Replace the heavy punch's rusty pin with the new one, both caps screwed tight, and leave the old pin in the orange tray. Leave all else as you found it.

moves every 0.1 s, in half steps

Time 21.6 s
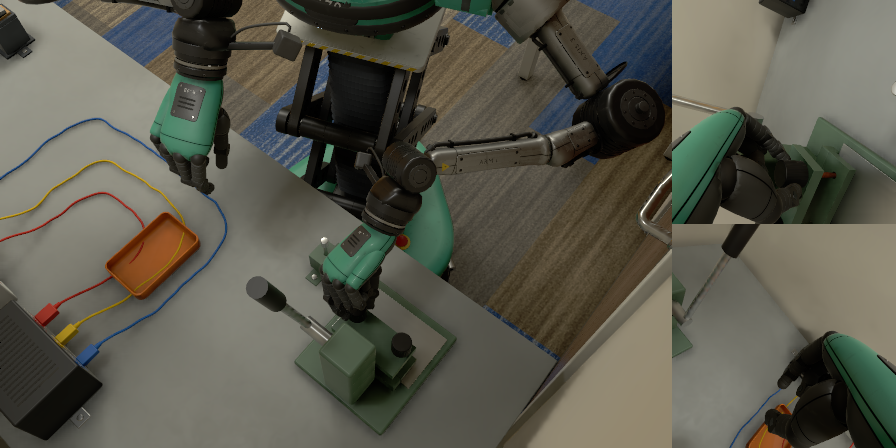C560 R456666365500600500465500406013t515527624i515566625m506543575r490540567l479539560e396639434 L502712335519588457584508554011t515471624i515435625m507456564r490459557l478459552e596683394

L495500497497400499500i503521493l500499499
L497498499498436501500i504523492r500499499
Lt505477492i505527490r500498499
Lt505476491i505527489
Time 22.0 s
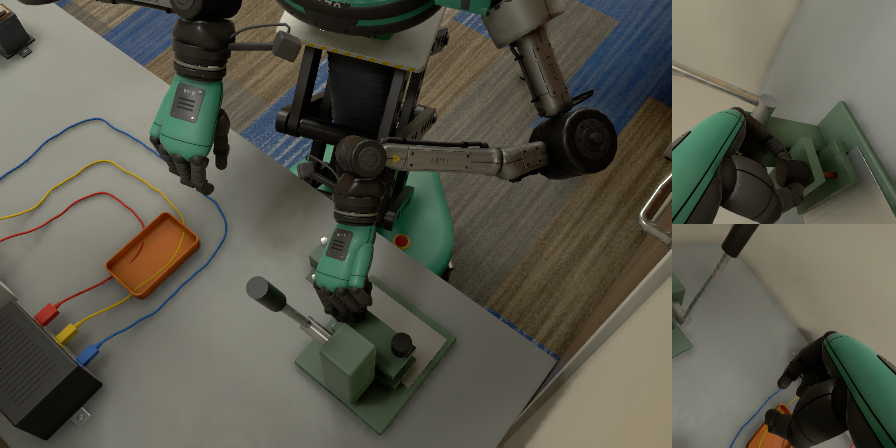C560 R457666364500600500465500406013t515527624i515566625m506543575r490540567l479539560e396640434 L502712335533588466558509581011t517471624i519435626m507455563r490457556l478458551e581691390

Lt504475491i504529488
Lt502483495i498522492
L497500503501504497500t501496499i499505499r500501500
L500498500499520498500t500501500i503499500
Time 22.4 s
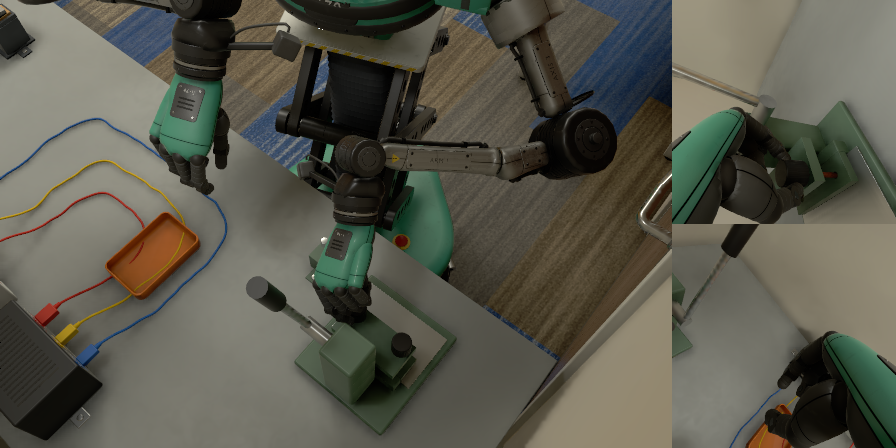C560 R456666365500600500465500406013t515527624i515566625m506543575r490540567l479539560e396640434 L502712335533588466559509580012t516472624i517434626m507455563r490457556l478458551e581691390

L503500503500560500500t500501500i502499500
L506502506500594500500t500501500i501498500
L510500505500604500500t500502500i501497500
L509498503501600502500
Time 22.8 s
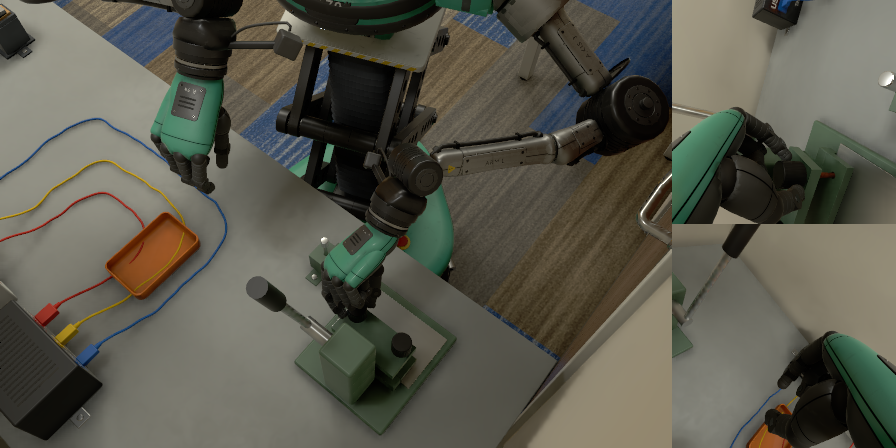C560 R457666365500600500465500406013t515527624i515566625m506543575r490540567l479539560e396640434 L502713336509588453595507531016t516474624i518431626m507455563r490458556l478458551e597683395

L508496499501592502500t500503500m500500501r500500501l500500501
L509496495499586503500i499499500m500501505r500501504l500502504
L509498495501584502500t499502500i497499500m500502507r500501503l500501503
L508498493501590502500m500501507r500501506l501502505
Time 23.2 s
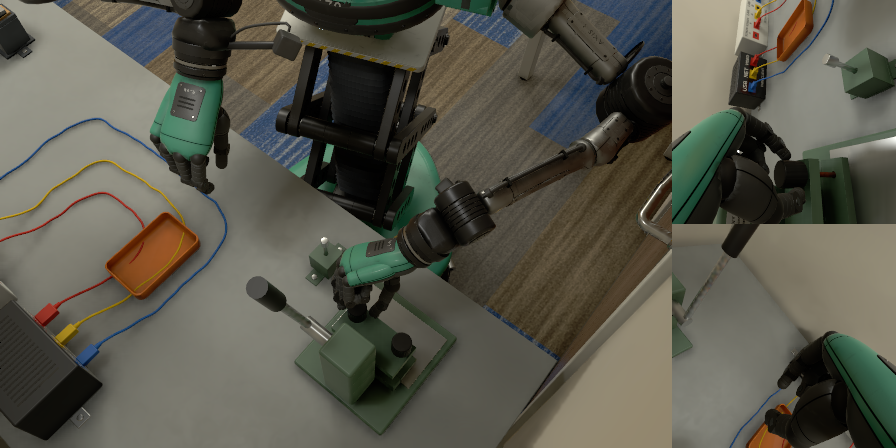C560 R456666365500600500465500406013t515527624i515566625m506543575r490540567l479539560e396640434 L503713336484588455597507479018t516476624i517430626m507457567r490459559l478460554e602676396

L506498494501596502500m500500506l500500503
L506496494501604504500r500500504l500500503
L504498494501612502500r500500502l500500502
L501498491500616500500m500500501r500500502e372492424
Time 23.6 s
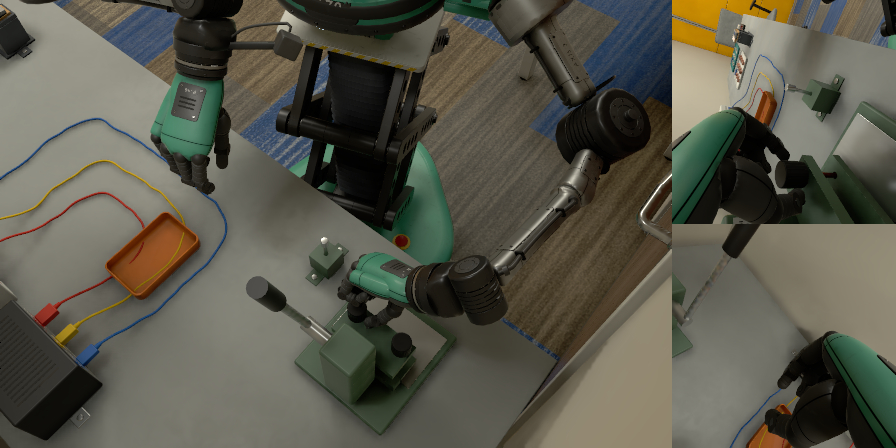C560 R457666365500600500465500406013t515527624i515566625m506543575r490540567l479539560e396640434 L503712335455588482551509415019t515477624i516429626m507457573r490459564l478460558e588680387

L499500492499616498500m500500501r500500502e356470427
L500498494499584498500l501500501e386468449
L500498500501542497500
hold
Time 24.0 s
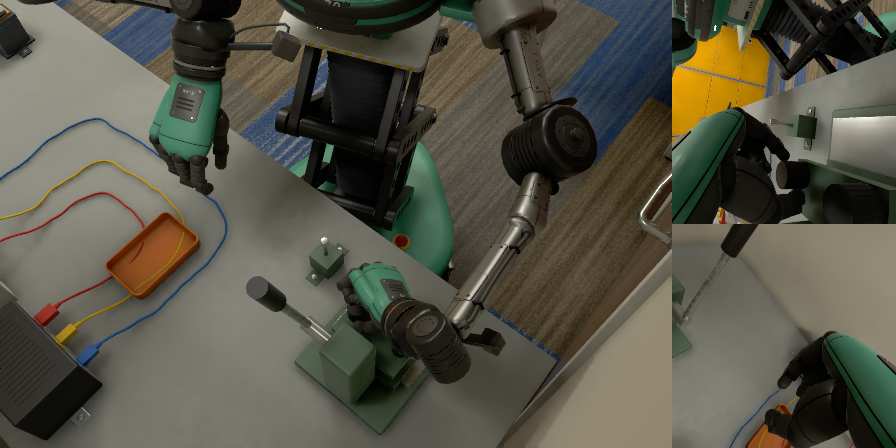C560 R456666365500600500465500406013t515527624i515566625m506543575r490540567l479539560e396639434 L503712335452588505506509401019t515477624i516429626m507457574r490459566l479460559e567676377

Li499500500l500501501
L500498500
L498498501500500500500
Lt500498501i500505500
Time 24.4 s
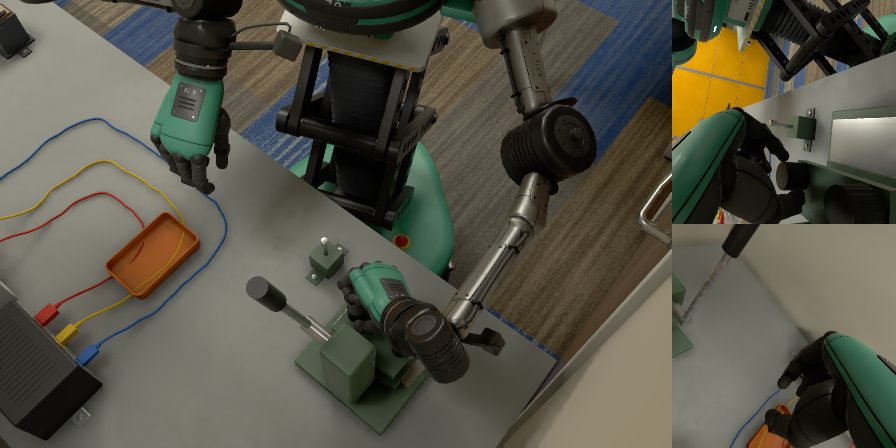C560 R456666365500600500465500406013t515527624i515566625m506543575r490540567l479539560e396639434 L503712335453588505506509401019t515477624i515429626m507457574r490459566l478461560e566676377

L500500500500498500500t500496501i500506500
L500500500500494500500t500496500i500506499
L500500500500490500500t500494500i500504500
L501500502500476500500t501489497i502511497m500500499l500500499
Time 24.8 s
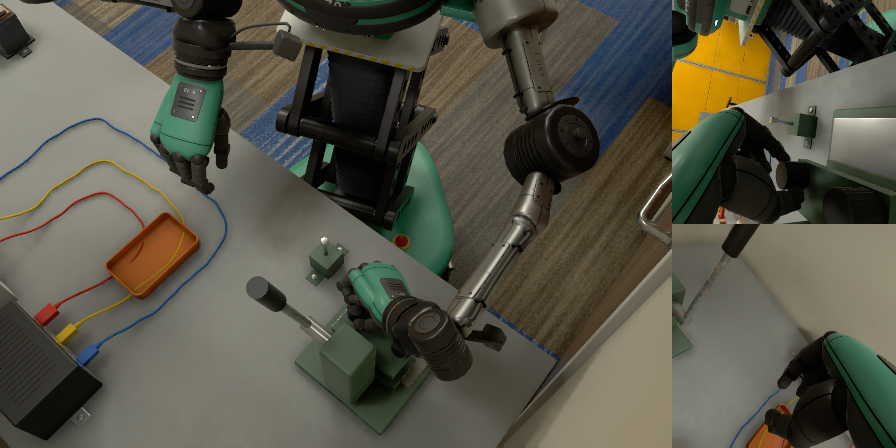C560 R457666365500600500465500406013t515527624i515566625m506543575r490540567l479539560e396639434 L503712335452588503509509401014t515474625i515434626m507457574r490459566l478461560e568676377

L499498504500440500500t502475492i504525491m500500497r500500497l501500498
L499498509500406500500t504465485i506535483l501500497e622522557
L499498511500388500500t504469488i506531486m500500497r500500497e635510569
L497498509501388502500t504471489i505530487m500500497r500500497l501499497e617492569
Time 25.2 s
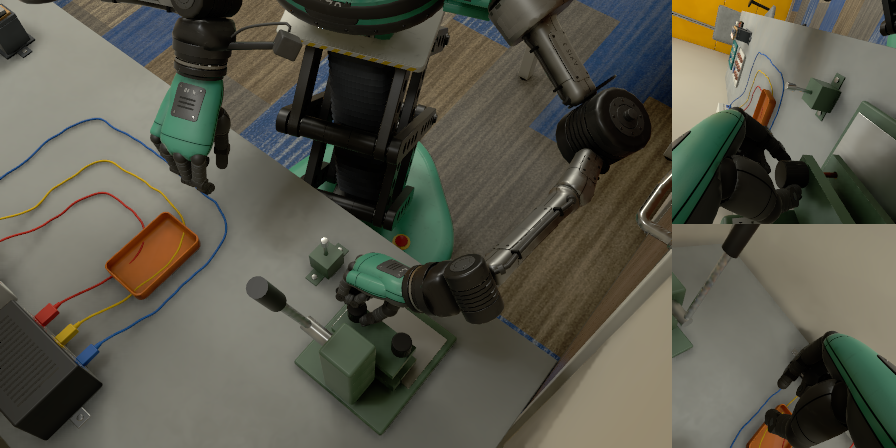C560 R457666365500600500465500406013t515527624i515566625m506543575r490540567l479539560e396639434 L503713335462588473568507427010t513472624i515436625m507457571r490459563l479461557e588680387

L494498508501396502500t505473490i505528488m500500497r500500497e591478558
L494498506501404502500t505476492i504525491m500500497l501499498
L494498506501410502500t505480494i503521493m500500497r500500497l500500498
L493498504501416502500t504483495i503518494m500500497l500500498e518500517
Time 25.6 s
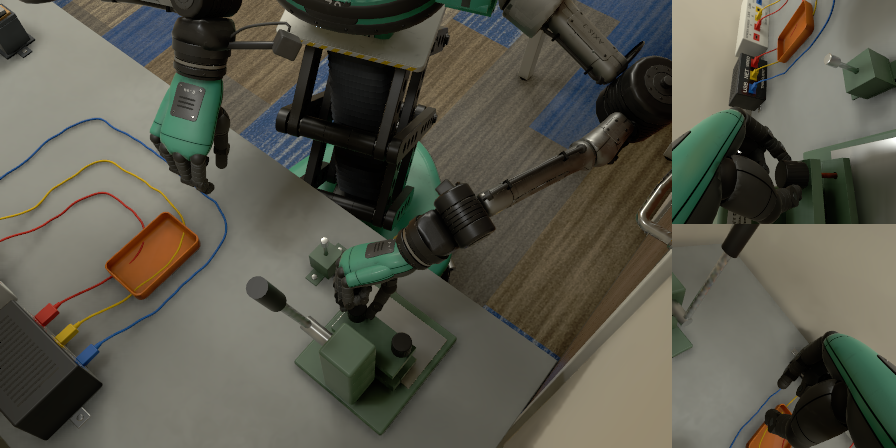C560 R456666365500600500465500406013t515527624i515566625m506543575r490540567l479539560e396639434 L502712335483588456597508478011t514472624i516436625m507457567r490459560l479460554e602675396

L492500503500418500500t504487497i501514496m500500497r500499497l500500498e496524508
L492500503500414500500t504489497i500512496m500500497l500499498e473542494
L491498499498406501500i501511497m500499498
L492500496498396501500t505490497r499499499
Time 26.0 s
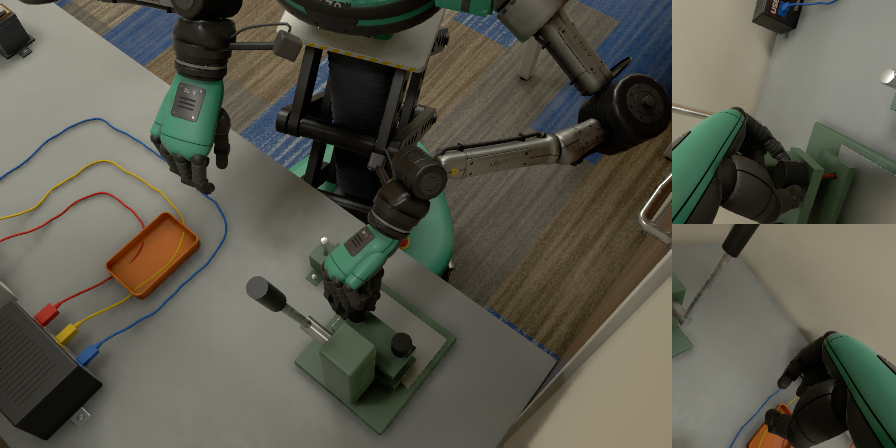C560 R457666365500600500465500406013t515527624i515566625m506543575r490540567l479539560e396640434 L502712335514588455589508545012t514473624i515435625m507456563r490459557l479459552e597682395

L492498494498388501500t505487497i502514496m500499499r499499499l500499499
L492498496497412499500t504481495i503520494
L496498499497454499500t503476492i504524491r500499499
Lt504475492i504524491
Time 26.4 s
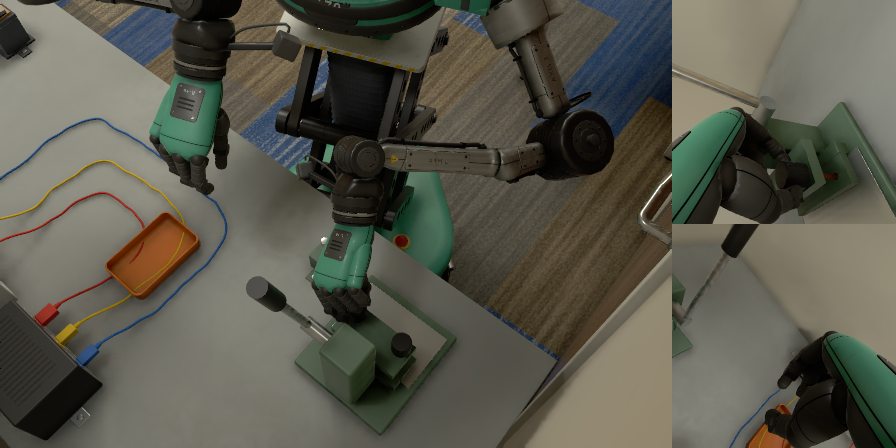C560 R456666364500600500465500406013t515527624i515566625m506543575r490540567l479539560e396640434 L501712335533588466558509581012t514473624i515436625m507455563r490457556l478458551e580692390

Lt505477493i504522492
Lt504481494i503519493
L501498502500502500500t502491498i502509498
L501498502500506500500t499500500i499500500
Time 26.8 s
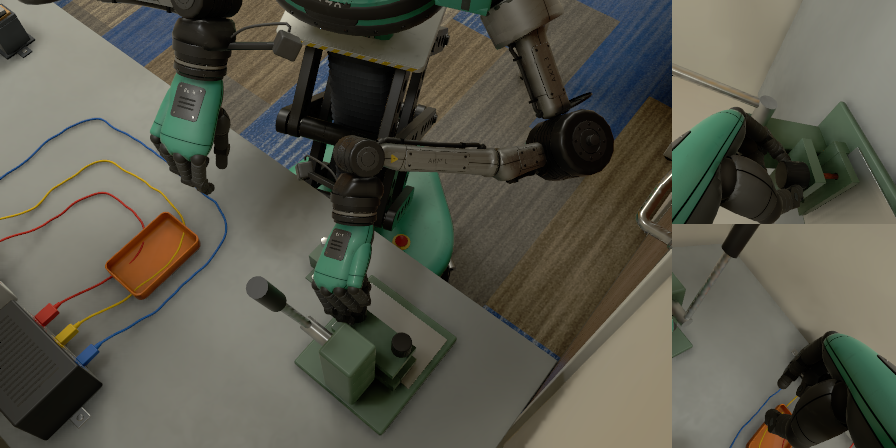C560 R457666365500600500465500406013t515527624i515566625m506543575r490540567l479539560e396640434 L502712335534588466558509581012t515473624i515436625m507455563r490457556l478458551e580692390

L503498503500534500500t500501500i500499500
L506500506500576500500t500502500i500499500
L509500508500602500500t500502500i500499500e609432536
L511500507500604500500t499503500i500497500
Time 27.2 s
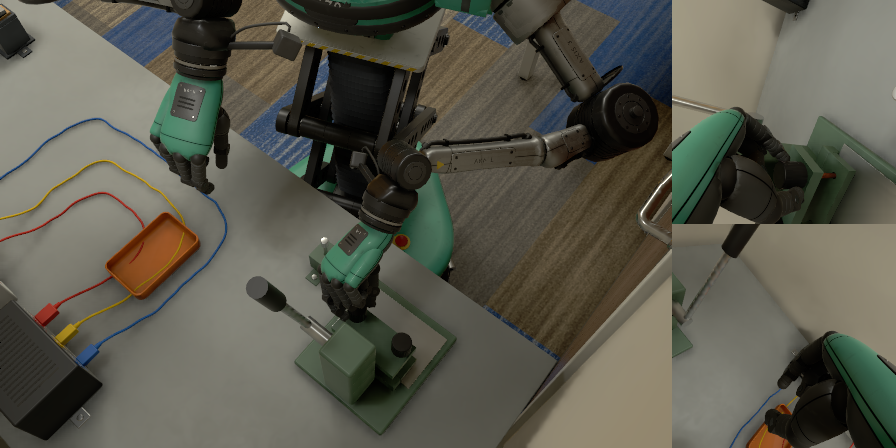C560 R456666365500600500465500406013t515527624i515566625m506543575r490540567l479539560e396640434 L502712336517588456587508549016t515475625i515433626m507455563r490457556l478458551e594685394

L509498503501596502500t500503500i500496500m500501505r500501502l501502502
L508496499501590502500i500496499m500501506r500502506l500502505
L509494495501584504500i500498500m500500506r500501505l500501504
L508496493501586504500m499500506r500501503l500501503
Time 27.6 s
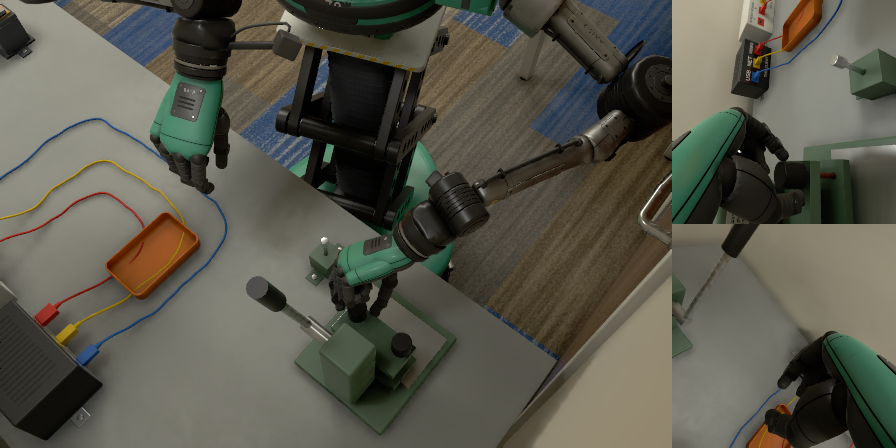C560 R456666365500600500465500406013t515527624i515566625m506543575r490540567l479539560e396640434 L503712336485588456598507481020t515478625i515428625m507456569r490459561l478460555e603675397

L508498493501592502500t501500500i500501500m499500506r500500502l500500502
L506498492499600503500m500500502r500500502
L504498492499608503500m500500502r500500502l501500502
L502498493501614502500r500500502l501500502
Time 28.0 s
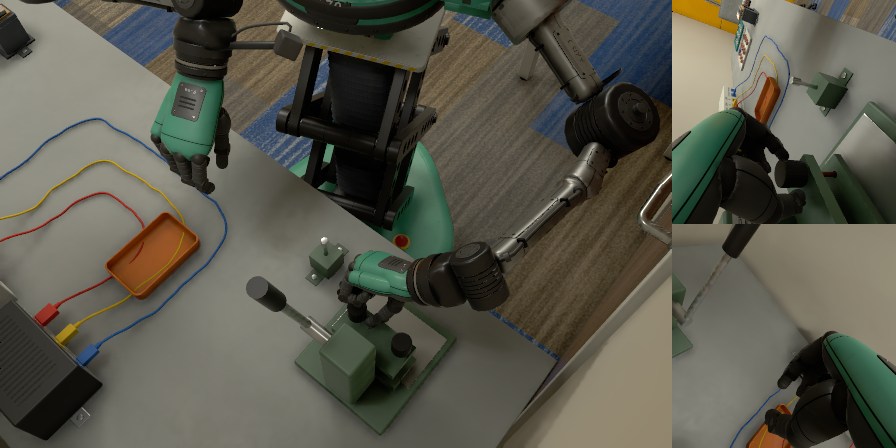C560 R457666365500600500465500406013t515527624i515566625m506543575r490540567l479539560e396639434 L503712335458588476562508422020t515478625i515429625m506457573r490459563l479461557e591680389

L501498491500618500500m500500502r500500502
L499498492500608500500r500500502l500500502
L499496496500568500500
Lr500501501
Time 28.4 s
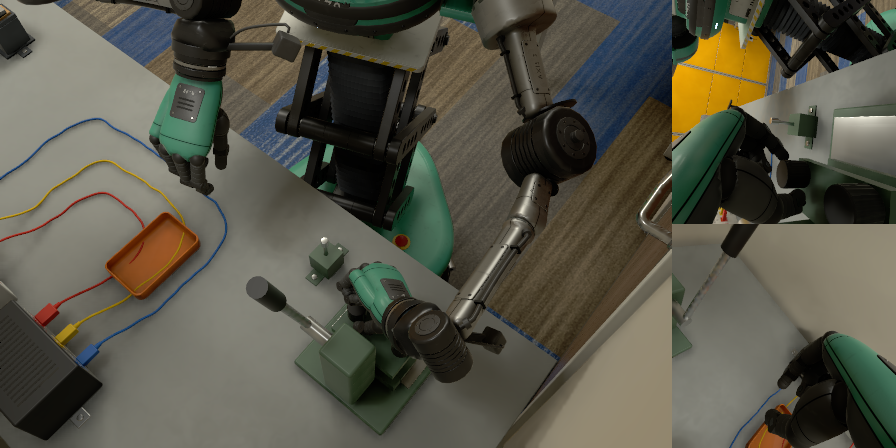C560 R456666364500600500465500406013t515527624i515566625m506543575r490540567l479539560e396639434 L503712335452587505506509401020t515478625i515429625m506457574r490459565l479461559e567677377

hold
hold
hold
hold
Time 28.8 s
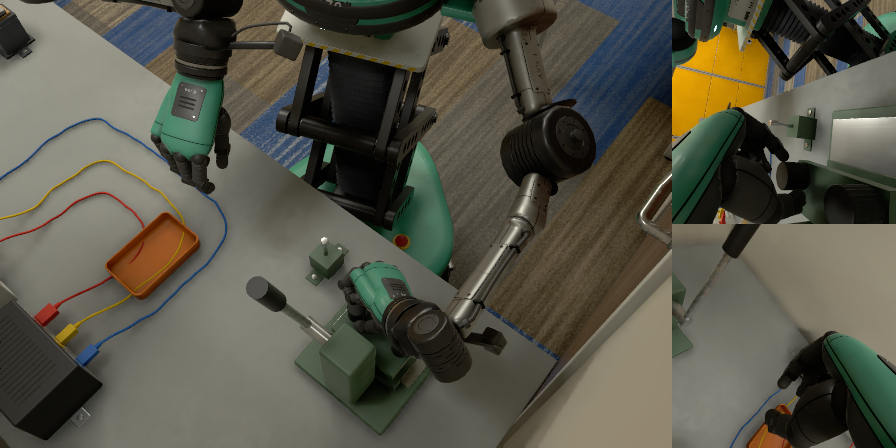C560 R457666365500600500465500406013t515527624i515566625m506543575r490540567l479539560e396639434 L503712335452588505506509401020t515478625i515429625m506457574r490460566l479461560e566677377

hold
L500500500
L500500500
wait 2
Lt500496500i500503500
L499500503500496500500t500495500i500505500
L499500503500492500500t500495500i500505500
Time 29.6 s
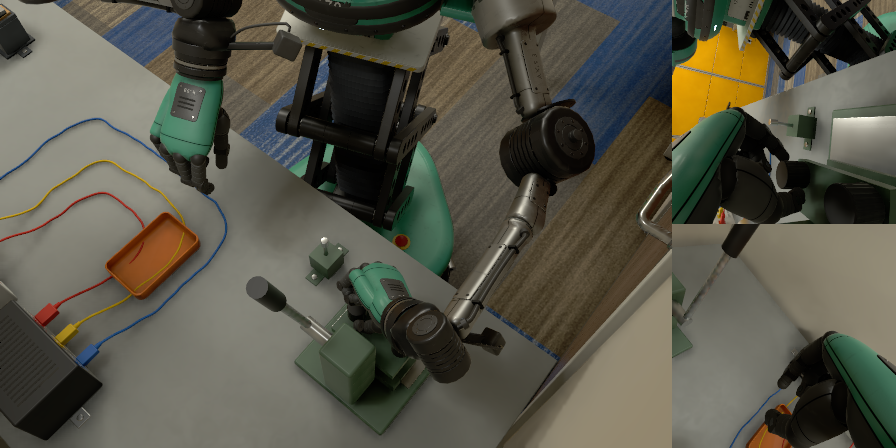C560 R456666365500600500465500406013t515527624i515566625m506543575r490540567l479539560e396639434 L503712335452588504507509401016t515475625i515431625m506457574r490460566l479461560e567677377

L501500502500482500500t500498500i500503500
L501498504500446500500t501489497i502510497m500500499r500500499l500500499e574514526
L499498509502410499500t502474491i504524491m500500497r500500497l501500497
L499498511502390499500t504465485i506533484
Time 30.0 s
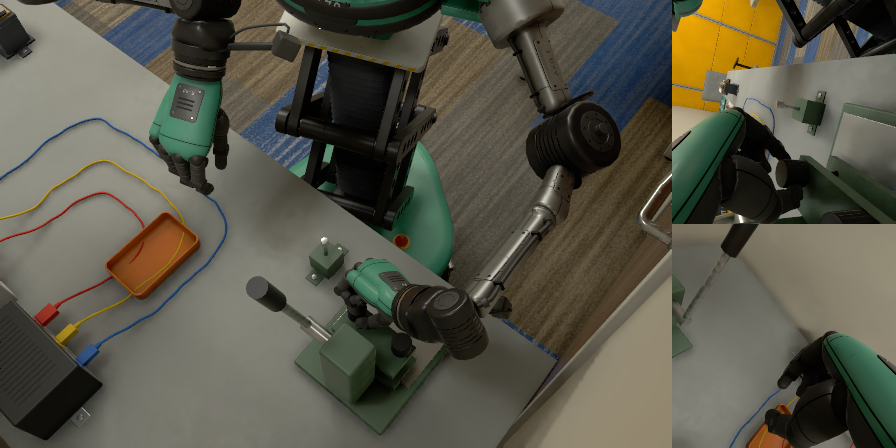C560 R456666364500600500465500406013t515527624i515566625m506543575r490540567l479539560e396640434 L503712335454588492532508406012t515472624i516434625m506457574r490460565l478461559e580680383

L497496511501388502500t506462482i507536481m500500497r500500497
L495496510501394502500t508459479i508539478m500500497r500500497l501500498e600478562
L494496508501404502500i508539479m500500497l501500498
L494498506501410502500t507463482i507536482m500500497r500500497l500500498
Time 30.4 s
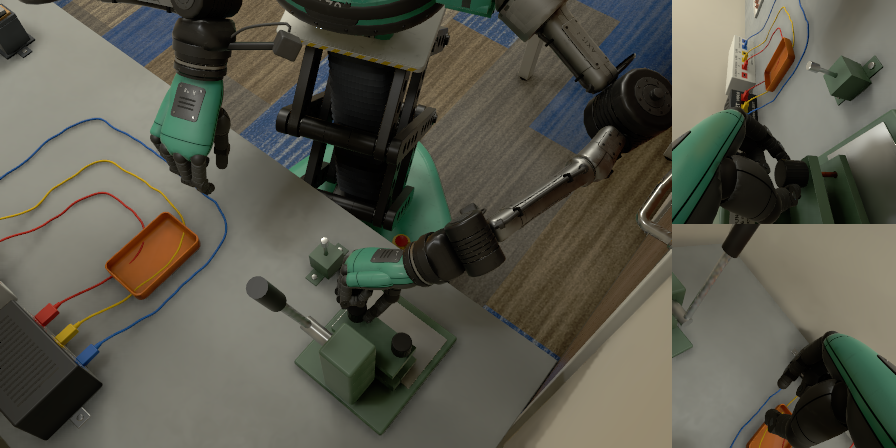C560 R457666365500600500465500406013t515527624i515566625m506543575r490540567l479539560e396640434 L503713335476588460592507460010t513470624i515435625m507456569r490460561l479461556e599677394

L492498507501416502500t507467485i506533485m500500497r500500497l500500498e524494522
L492498507501418502500t506472488i505528488m500500497l500500498e501518510
L489498506500414500500t506476491i503524491m500500497r500499498l500499498e478540497
L490498501498404501500t506478492i503521492m500500497l500499498
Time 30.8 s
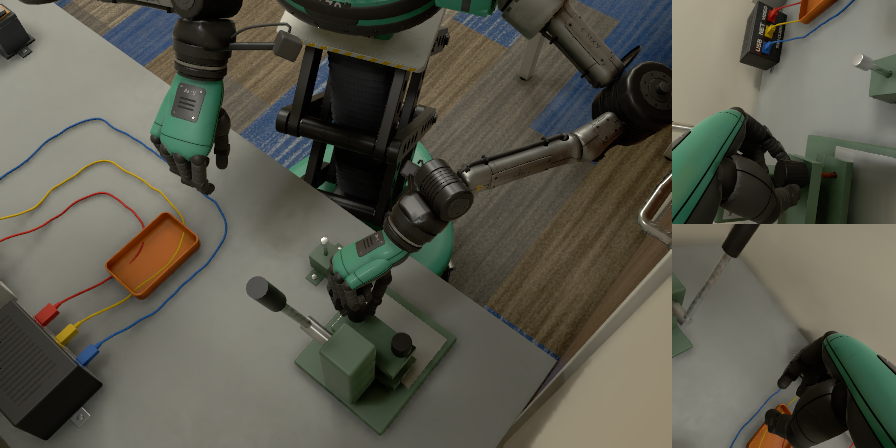C560 R457667365500600500465500406013t515527624i515566625m506543575r490540567l479539560e396640434 L502712335502588453598507518010t513471624i515435625m507456565r491460558l479460553e600679396

L489498499498394501500t506480494i503519494m500499498r499499499
L491498497498388501500t506481494i503518494m500499498r499499499l500499499
L491496497498408501500t506477492i504523492
L494496500497450499500t506474491i504525491r500499499l500499499
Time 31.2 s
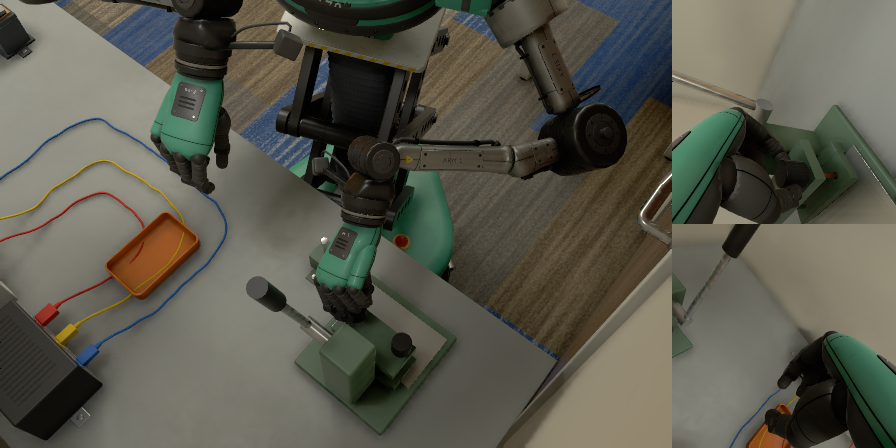C560 R457666365500600500465500406013t515527624i515566625m506543575r490540567l479539560e396640434 L502712335531588465563509577011t514472624i515435625m507455563r490459557l478459552e582692391

Lt506470489i505528489r500499499
hold
Lt506472490i505526490r500498499
L498498501500502500500t503486496i502514496r500499500
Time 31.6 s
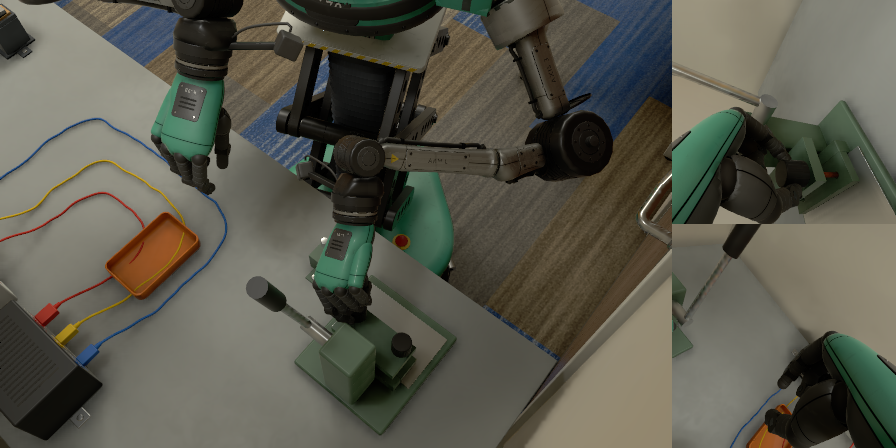C560 R457666365500600500465500406013t515527624i515566625m506543575r490540567l479539560e396640434 L502712335534588466558509581011t515471624i518435625m507455563r490458556l478459551e580693390

L496498501500506500500t499500500i498501500r500501500
L497500505502532499500t499501500i494499500
L502500506502572499500t500501500i498498500
L509500508500598500500t501501499i499498499
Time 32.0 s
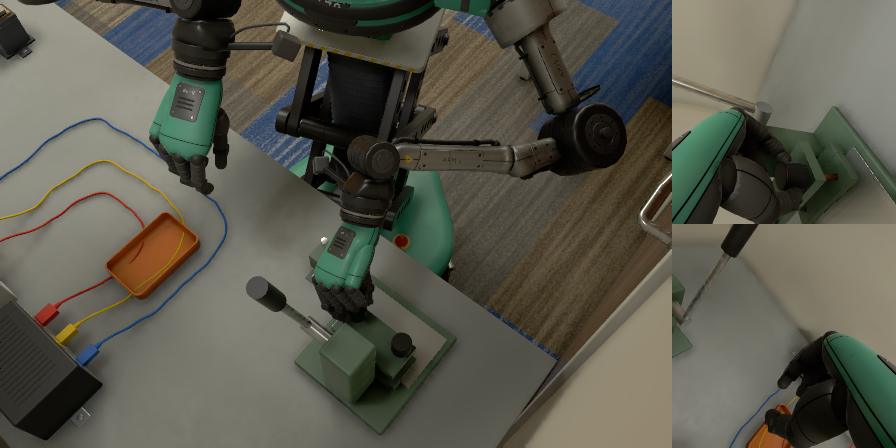C560 R456666365500600500465500406013t515527624i515566625m506543575r490540567l479539560e396640434 L501712335526588460575508565015t513475624i516434626m507455563r490459556l478459551e587690392

L511500507500602500500t501501499i499497499
L509500503501598502500t500502500i499497500
L508498497501590502500t500502500i499497500
L508496493499584503500t501502500i500499500m500501505r500501504l500500503
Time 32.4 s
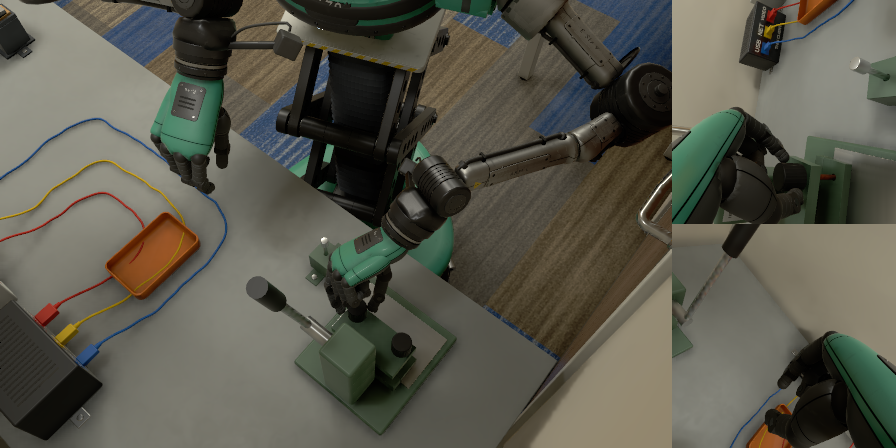C560 R457666365500600500465500406013t515527624i515566625m506543575r490540567l479539560e396640434 L502712336499588453599507510018t514476624i515431625m507455563r490459556l478459551e602678397

L508496493501586502500t501501500i500499500m500501506l500501503
L510498492501592502500m500500506r500501507l501502506
L506498494501600502500m499500506l500501503
L504498494501608502500m500500502r500501503l500500503
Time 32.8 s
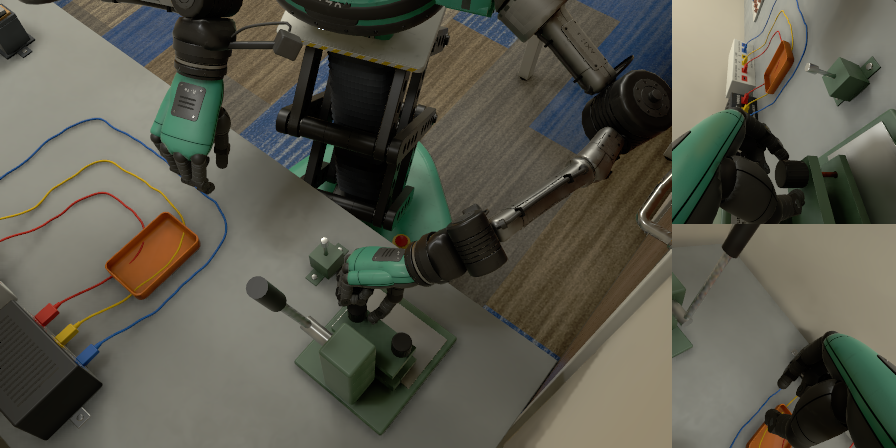C560 R457666365500600500465500406013t515527624i515566625m506543575r490540567l479539560e396640434 L503712335471588462587507452020t514478624i515430625m507456569r490460562l478460555e596680392

L504498492501614502500m500500502r500500502l500500502e386502430
L501500491500616500500m500500502r500500502
L501500491500610500500
L499498496501572497500m500500502l500500501
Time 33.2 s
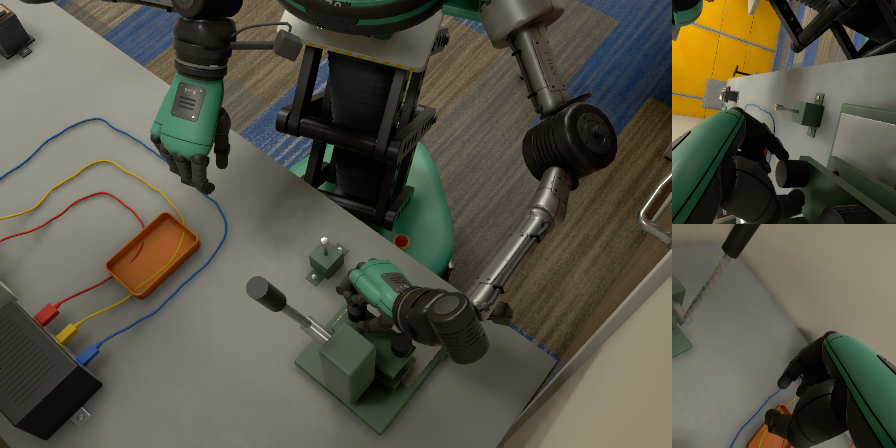C560 R457666365500600500465500406013t515527624i515566625m506543575r490540567l479539560e396639434 L503712335451587498519508402020t515478624i515429625m506457572r490460565l478460558e571678379

L500496500501530497500m500500502r500500501
hold
hold
Ll501501501
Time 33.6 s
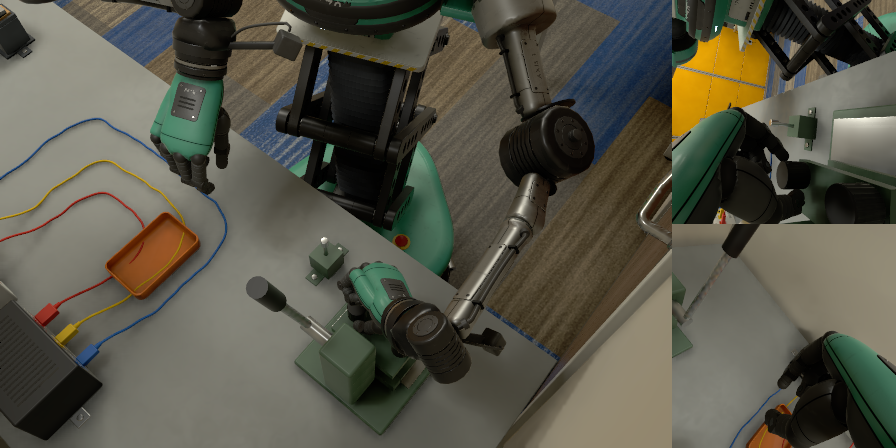C560 R457666365500600500465500406013t515527624i515566625m506543575r490540567l479539560e396639434 L503712335452588505506509401019t515478624i515429625m506457574r490460566l478460559e566676377

hold
Lt500496500i500504500
L501502502500498500500
L501500502500494500500i500504500
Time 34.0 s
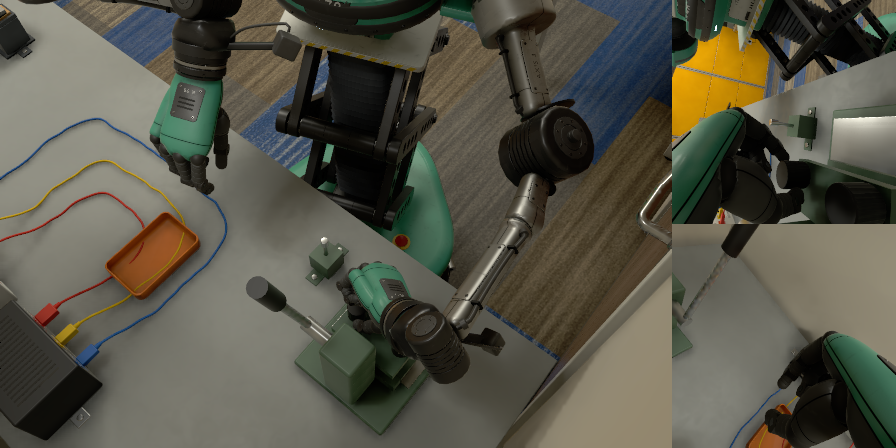C560 R456666365500600500465500406013t515527624i515566625m506543575r490540567l479539560e396639434 L503712335452588505506509401016t515475624i515432625m506457574r490460566l479461560e566676377

L501500502500488500500t500497500i500504500
L499498504500466500500t501491498i501509498m500500499r500499499l500500499
L500500506500428500500t503474492i504525491m500500497r500500497l500500498e598524541
L499498511500398500500t505460482i507538480l501500497
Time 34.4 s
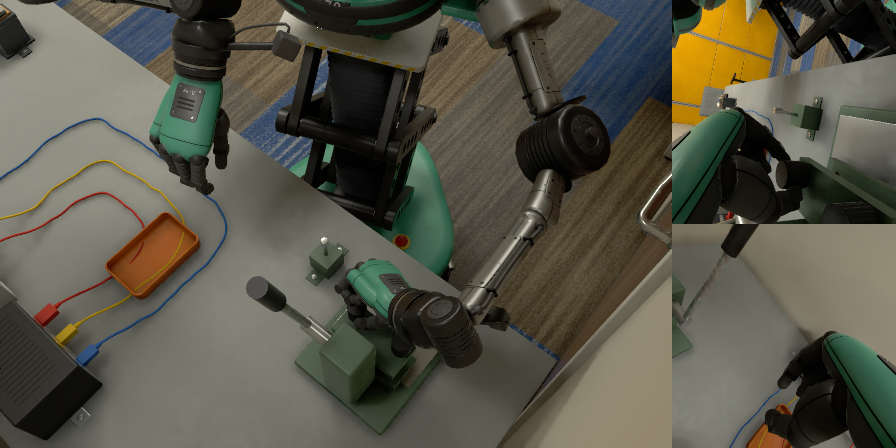C560 R456666365500600500465500406013t515527624i515566625m506543575r490540567l479539560e396640434 L503712335453588496523509403012t514473624i515435625m507457574r490460566l479461559e576679381

L497498511500388500500t506459479i508539477m500500497r500500497
L495498510503390501500t508457478i509541476m500500497r500500497l501499497
L494498508501396502500t509458479i508539478m500500497r500500497e588472555
L494498506501404502500t509461481i507537481m500500497r500500497l500500498
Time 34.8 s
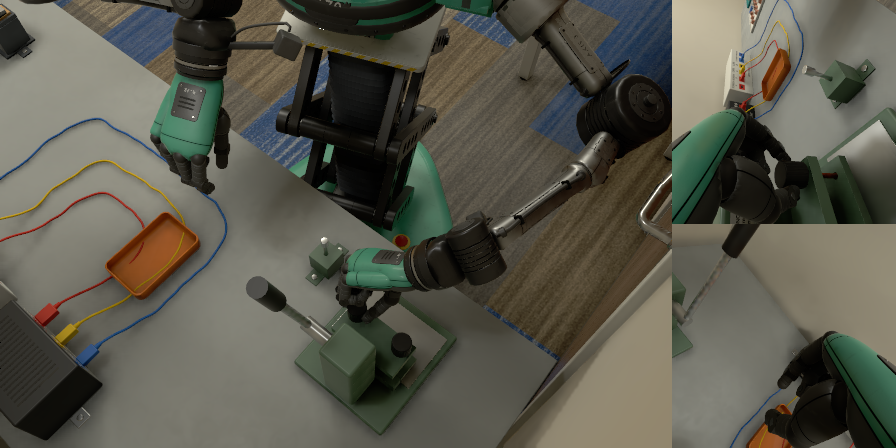C560 R457666365500600500465500406013t515527624i515566625m506543575r490540567l479539560e396640434 L503712335473588462588507454010t512471624i515436624m507457569r490460561l479460555e598679394

L494500506501410502500t508465485i506533485m500500497r500500497l500500498
L491500505501414502500t507470488i505528488m500500497l500500498e509510514
L491500505500414500500t507478492i504522492m500500497r500499497l500499498e484536503
L491500503500406500500t507482495i502518495m500500497l500499498
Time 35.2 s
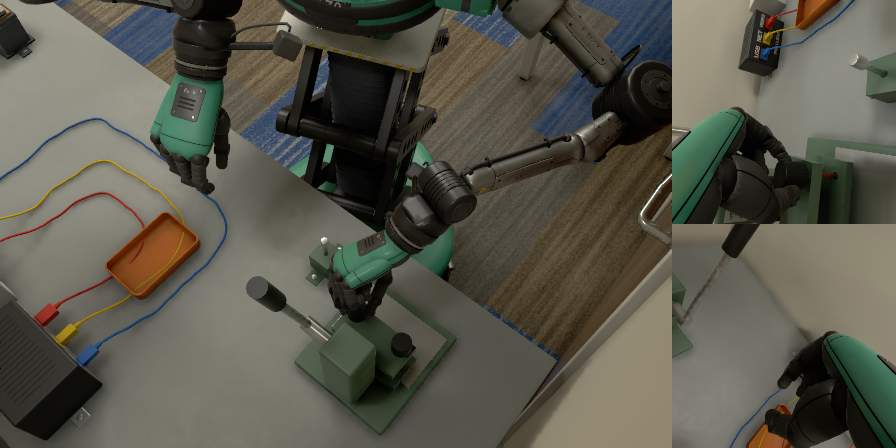C560 R457666365500600500465500406013t515527624i515566625m506543575r490540567l479539560e396640434 L502712335499588453599508513010t512471624i516436625m507457565r491460558l479460553e601679397

L489500499498396501500t507486496i501515495m500499498
L491500497498390501500t506485496r499499499l500499499
L492498496498398501500t506485496m500499499
L495498497499436498500t505483496i503517495r499498499
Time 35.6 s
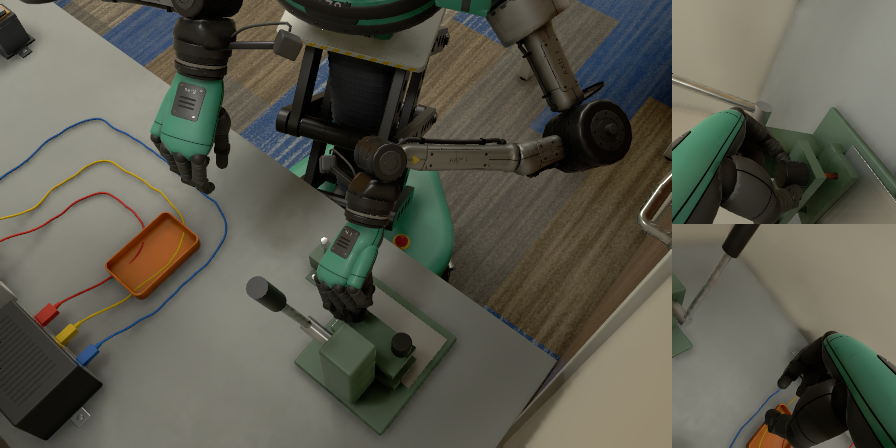C560 R457666365500600500465500406013t515527624i515566625m506543575r490540567l479539560e396640434 L502712335529588463566509575012t514472624i515435625m507456563r490459557l478459551e584692391

Lt506474491i505525490
Lt506469488i505529488
L499500503
L499500503500500500500t506468487i502532485
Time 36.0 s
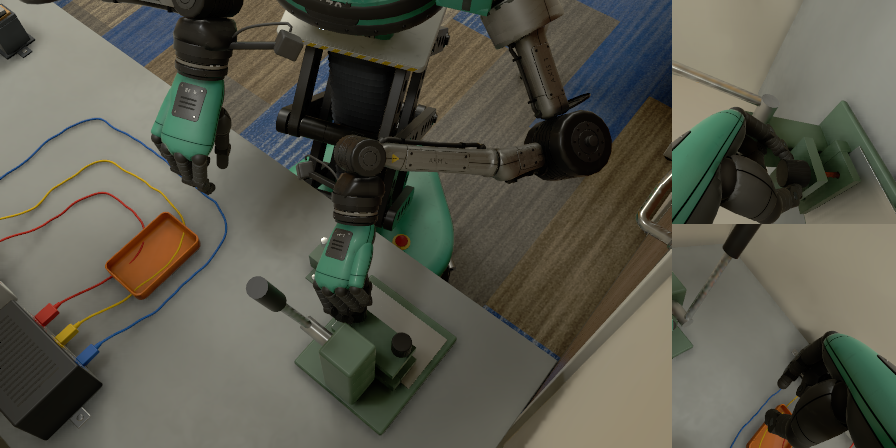C560 R457666365500600500465500406013t515527624i515566625m506543575r490540567l479539560e396640434 L502712335534588466558509581011t514471624i519436625m507455563r490458556l478459551e580693390

hold
L500498500t507468487
Li505531486
hold
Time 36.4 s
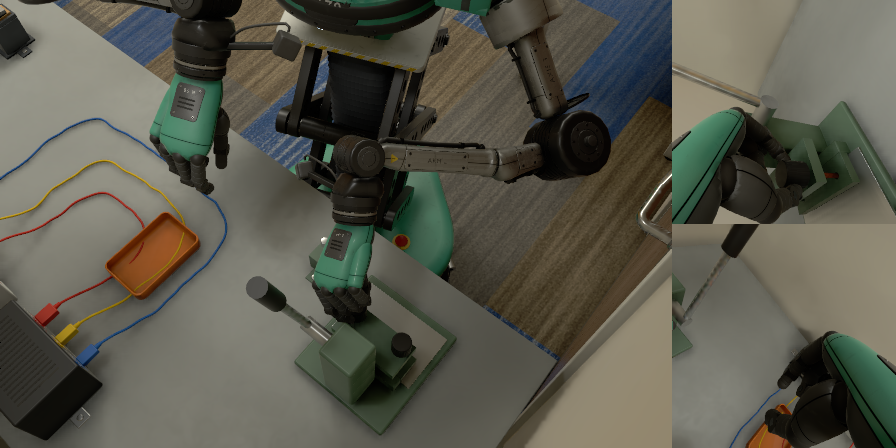C560 R456666365500600500465500406013t515527624i515566625m506543575r490540567l479539560e396640434 L502712335534588467558509581011t514472624i515436625m507455563r490458556l478459551e580693390

L501498502500502500500t504481494i503518494
L497500503500506500500t499498500i499502500
L499502504500528500500t499501500i498500500
L502502506500568500500t499502500i498499500
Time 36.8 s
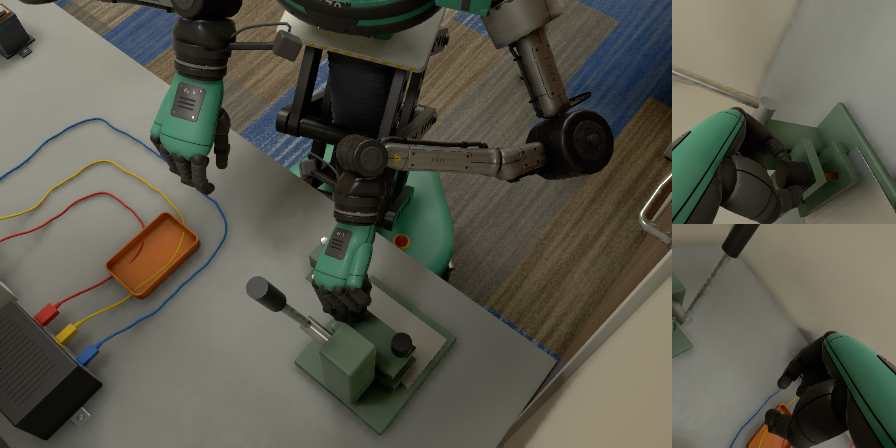C560 R456666365500600500465500406013t515527624i515566625m506543575r490540567l479539560e396640434 L502712335531588464564508577013t514473625i516434626m507455563r490458556l478459551e582692391

L507502508500596500500t500501499i499499499
L511500507500602500500t500502499i500498499
L511500503501598502500t500504500i500495500m500501504r500502502l500501502
L510498499501592502500t501503500i501495500m500501506r500502506l500502505
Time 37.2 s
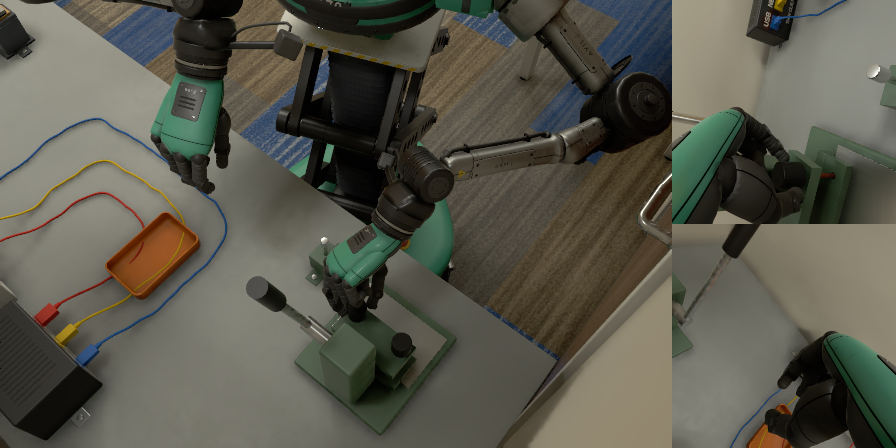C560 R457666365500600500465500406013t515527624i515566625m506543575r490540567l479539560e396640434 L502712336504588453598507520017t514476624i515431625m507456563r490458556l478459551e600681397

L507496496499586504500i500497500m500500507r500500505l500501504
L506496494499584504500t501500500i500500501m499500506r500500503
L508498493501590502500i500501500m499500505r500500502l501500502
L508498493501598502500m500500502r500500502
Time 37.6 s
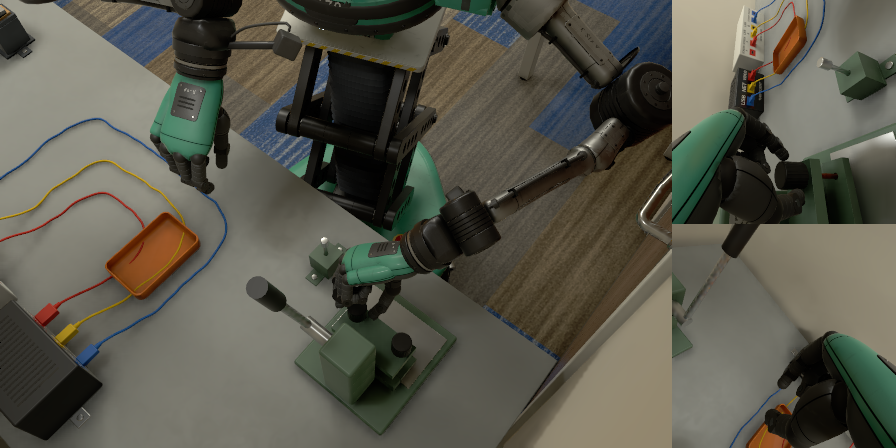C560 R457666365500600500465500406013t515527624i515566625m506543575r490540567l479539560e396640434 L503712335475588460592508461020t515477624i515428626m506457572r490459562l478460556e599679395

L506498494501606502500m500500502r500500502
L504498492500612500500m500500502r500500502l500500502
L501500491500616500500r500500502
L499500492499612498500r500500502l500500502
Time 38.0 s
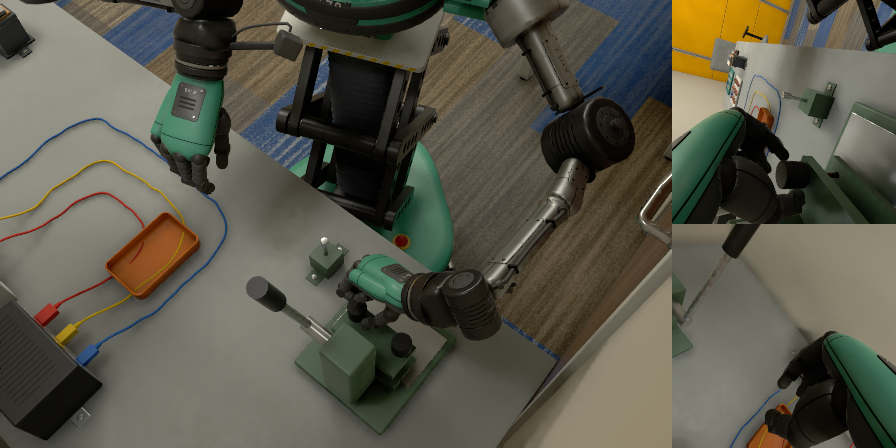C560 R457666365500600500465500406013t515527624i515566625m506543575r490540567l479539560e396640434 L503712335453587488539509408019t515477624i515429625m506457574r490459564l478460558e579681383

L499500496499576498500
L500498500501534497500r500501501
hold
hold
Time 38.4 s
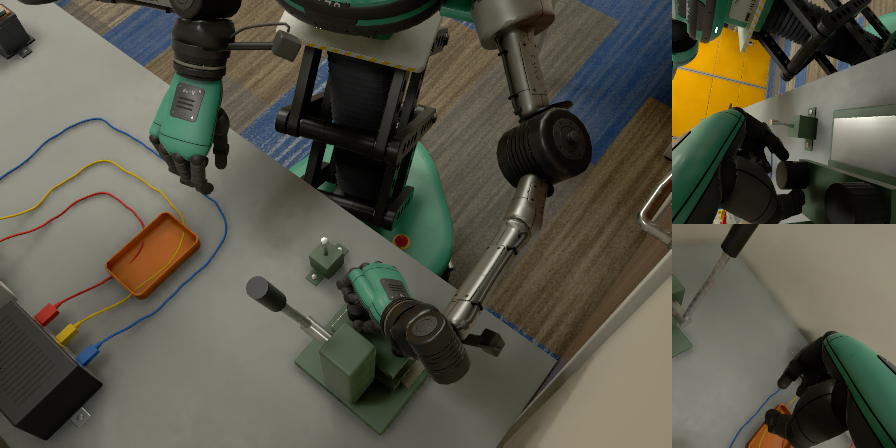C560 R456666365500600500465500406013t515527624i515566625m506543575r490540567l479539560e396640434 L503712335452587505506509401019t515477624i515429625m506457574r490460566l478460559e566677377

hold
L498500501499500498500
Lt500496500i500504500
L501498502500498500500
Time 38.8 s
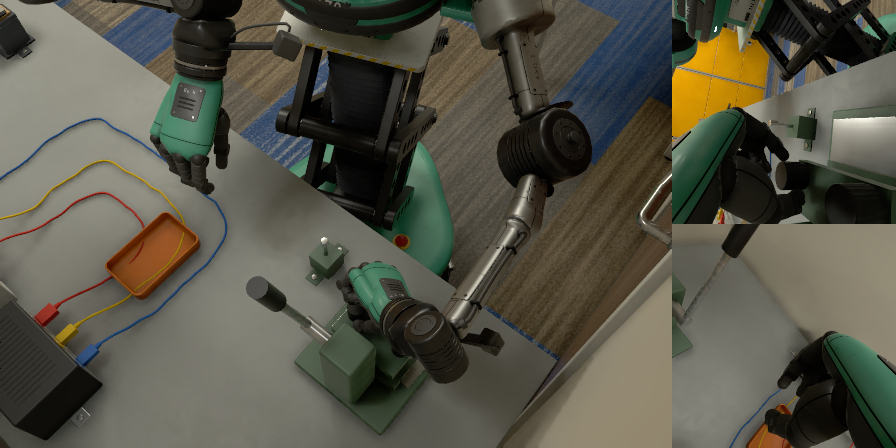C560 R456666365500600500465500406013t515527624i515566625m506543575r490540567l479539560e396640434 L503712335452588505506509401019t515477624i515429625m506457574r490460566l478460559e566677377

L503498501500494500500e515496501
L503498501500488500500t500502500i500504500e520500504
L501498504500468500500
L498500507500432500500t501496499i500503499
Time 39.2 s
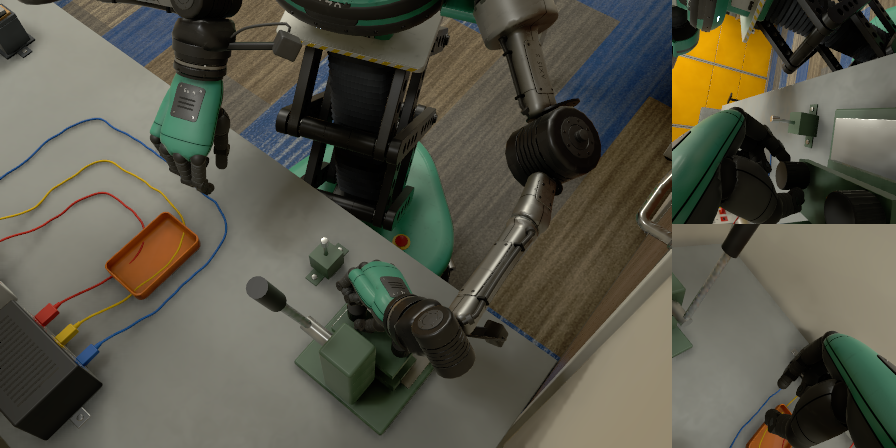C560 R456666365500600500465500406013t515527624i515566625m506543575r490540567l479539560e396640434 L503712335452588500516509402016t515477624i516434625m506457574r490460566l478460559e570678379

L499500509500402500500t502478495i503518494m500500498r500499498l501500499
L499498511500388500500t504462485i506533484m500500497r500500497l501500497e629508571
L497498509500388500500t506457479i507540478m500500497e615486567
L494498508501396502500i507540477m500500497r500500497
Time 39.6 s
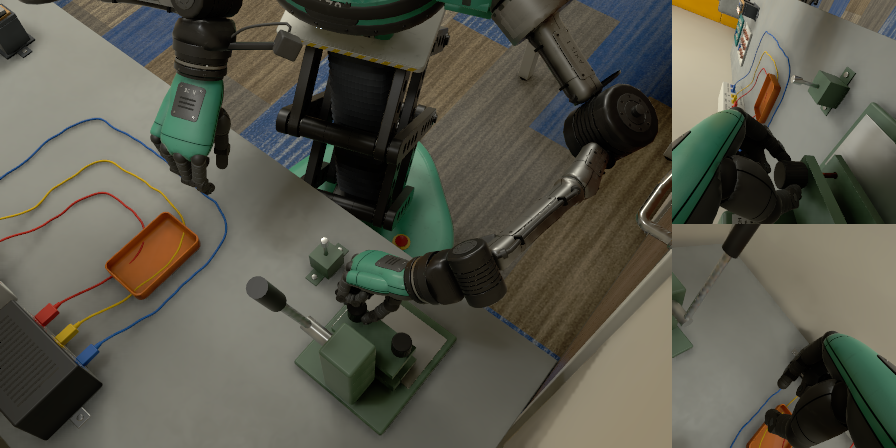C560 R457666365500600500465500406013t515527624i515566625m506543575r490540567l479539560e396640434 L503713335466588468578507437010t514471623i516436624m506457572r490460563l479460557e594680391

L494498506501402502500t507458479i508541477m500500497r500500497l501500498
L492498507501410502500t507460480i508541477m500500497l501499498
L492498507501414502500t507463482i507538480m500500497r500500497l500500498e512508517
L491498505499414503500t506467486i506533485m500500497l500500498e487534506
